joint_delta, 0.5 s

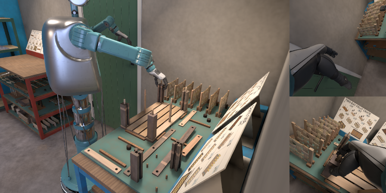R joints 74 23 -98 89 36 -90 139, 541 -147 158, 23 14 -96, 50 -86 -1, 46, tips 15 16 125, 22 77 126, 4 77 125. L joints 56 65 -39 139 59 -94 59, 397 265 362, 0 0 -100, -100 1 0, 96, tips 15 12 123, 21 -106 124, 4 -106 125. Torso joints 420. Base. Camera -56 -1232 655, 36 83 -43, 92 -39 2

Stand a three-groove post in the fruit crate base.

R557524529568550438484504t500499500i500502500m500501500 L499501500500499501500500i500500500 B500500500
